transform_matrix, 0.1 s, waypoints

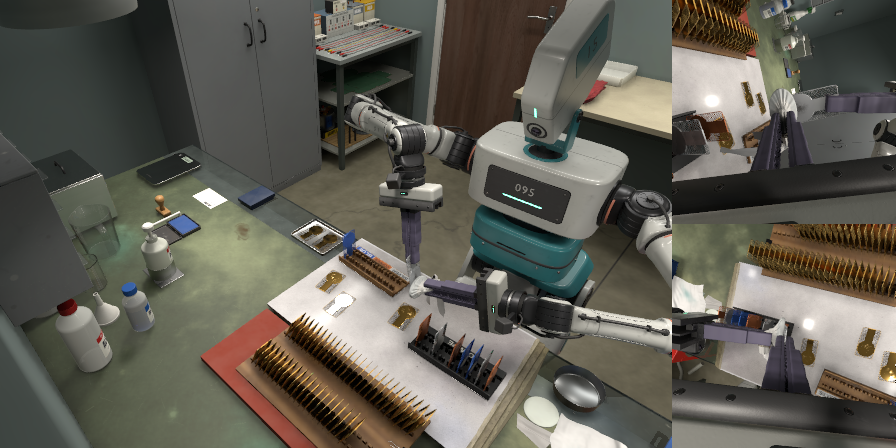R 473 -96 266, 19 26 -95, 12 -96 -24, 1. L 465 -46 198, 11 -96 -26, -6 -27 96, 10. Base. Camera 1140 313 942, -57 -55 -60, -68 73 -3
right matrix: 0.975 0.122 0.186 0.473 0.071 -0.963 0.259 -0.096 0.211 -0.239 -0.948 0.266; gripper: 0.001
left matrix: 0.992 -0.058 0.114 0.465 0.095 -0.268 -0.959 -0.046 0.086 0.962 -0.260 0.198; gripper: 0.010
base: 0.000 0.000 0.000

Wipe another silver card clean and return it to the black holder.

right matrix: 0.976 0.124 0.181 0.472 0.071 -0.960 0.271 -0.092 0.207 -0.252 -0.945 0.267; gripper: 0.000
left matrix: 0.992 -0.053 0.114 0.462 0.095 -0.275 -0.957 -0.047 0.082 0.960 -0.268 0.199; gripper: 0.000
base: 0.000 0.000 0.001
